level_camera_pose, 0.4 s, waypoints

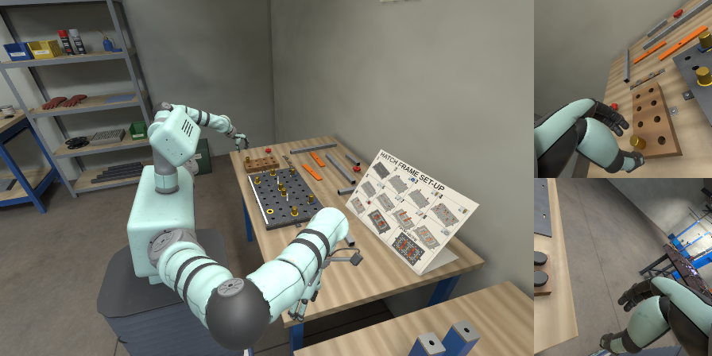R 62 591 346, 0 100 0, -64 0 -76, 45, tips 12 10 104, 18 68 105, 3 68 106. L -172 643 1306, 1 100 -1, -71 0 -71, 36, tips 13 -15 105, 18 -64 105, 3 -63 105. Base. Camera 762, -3 54 84, 100 5 0
R515648336500600500436500424045t500500500i500500500m500500500 L457661577501600499429500429036t500500500i500500500m500500500 B500500500

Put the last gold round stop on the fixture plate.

R515648337500600500436500424046t500499500m500501500 L461675591501600500429500429036i500499500
